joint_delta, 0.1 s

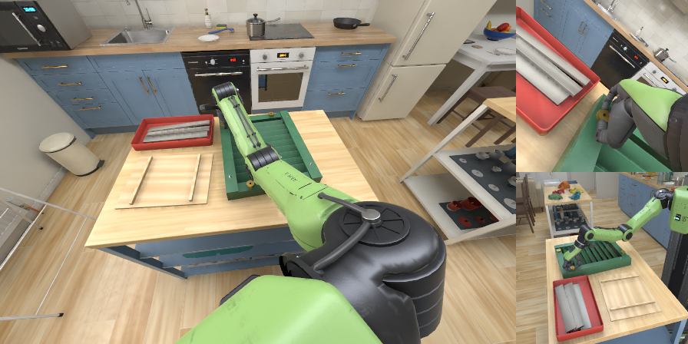R joints 55 11 57 -76 11, 735 -290 52, 0 0 -100, 95 -31 0, 9, tips 15 31 107, 20 65 108, 6 44 72, -10 41 64. Torso joints 642. Base. Head -35 52. Camera 111 -44 541, 51 -35 -79, -57 -82 0

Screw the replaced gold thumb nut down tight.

R502499496502500498t504499499i498499499m500500499r500500500 B500500500 E500500
